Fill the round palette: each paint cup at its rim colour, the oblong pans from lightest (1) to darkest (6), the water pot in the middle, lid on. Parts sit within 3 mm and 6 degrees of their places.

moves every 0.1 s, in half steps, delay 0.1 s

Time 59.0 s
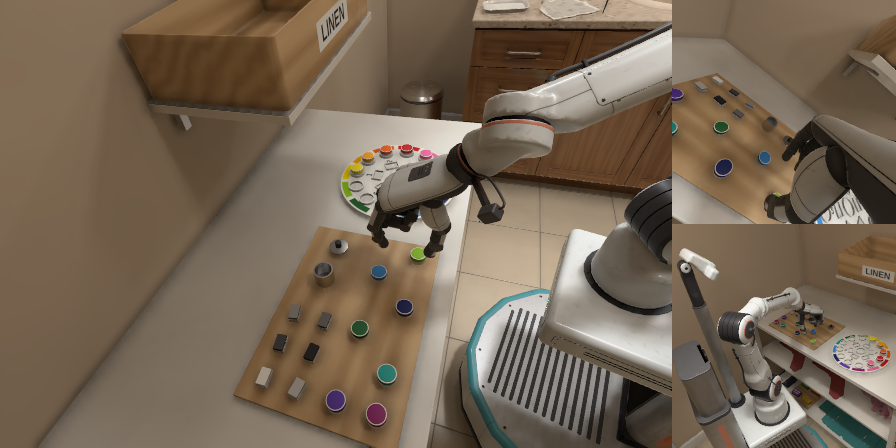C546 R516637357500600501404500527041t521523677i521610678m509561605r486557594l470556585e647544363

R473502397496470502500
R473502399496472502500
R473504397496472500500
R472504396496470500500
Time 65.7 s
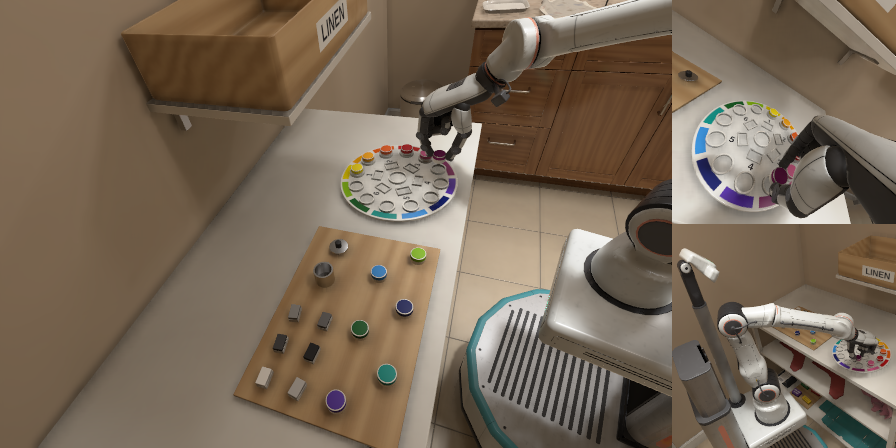C546 R548643438499600498412500548014t521542676i522590678m509564589r485561579l469559572e641543353

hold
hold
hold
hold
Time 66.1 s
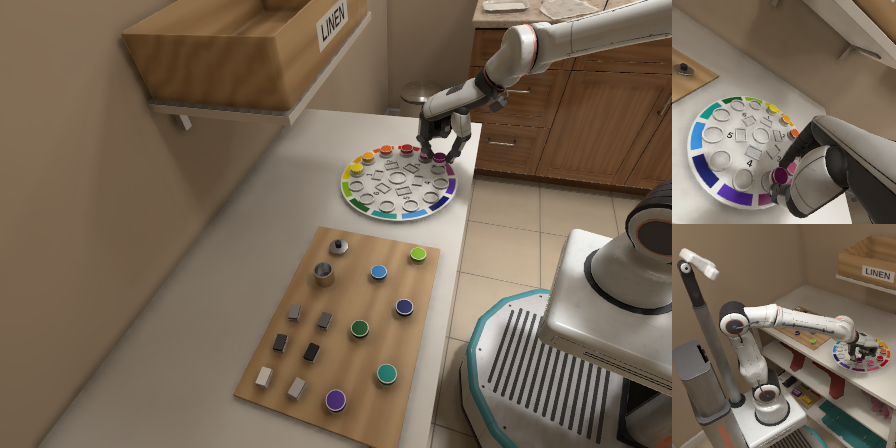C546 R548644438499600499412500548014t521542676i522590678m509564589r485561579l469559572e641543353

hold
R500508500
R501518497
R501522497
R502516499501500502500
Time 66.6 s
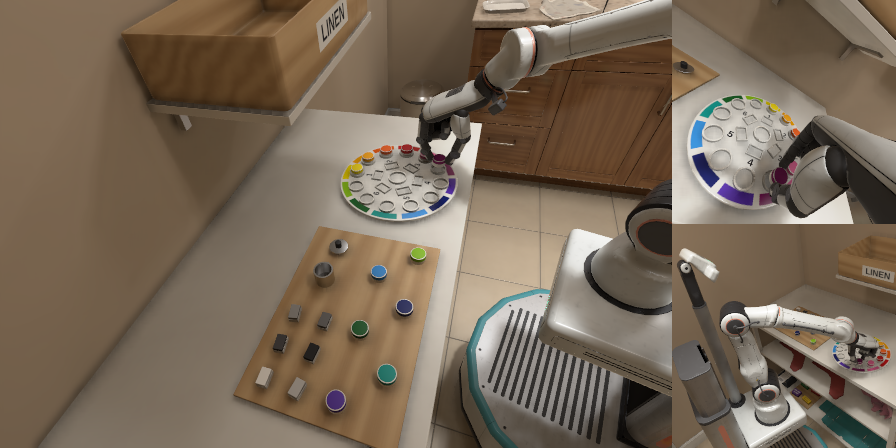C546 R548647438500600499412500548014t521542676i522590678m509564589r485561579l469559572e641543354

R500512500
R500510500
R500508500
hold
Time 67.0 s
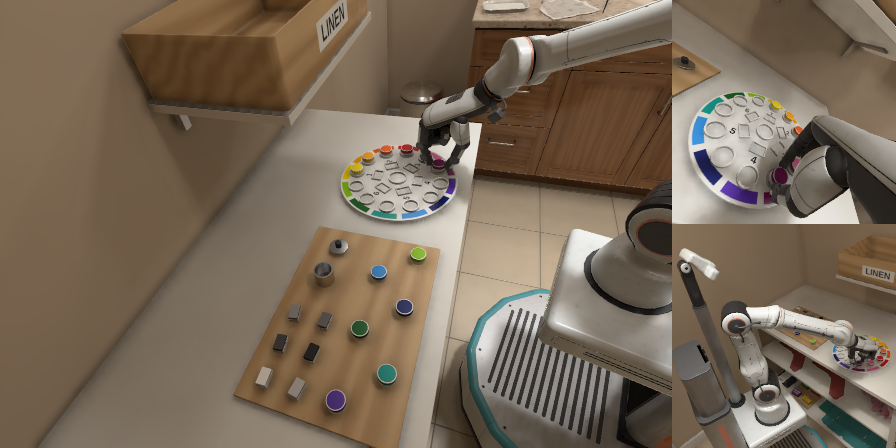C546 R548650438499600500412499548014t521542676i522590678m509564589r485561579l469559572e640543355

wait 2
Rt501505499i501496499
R500500500t500499500i500499500
Ri500501500
Rt500498500i500502500
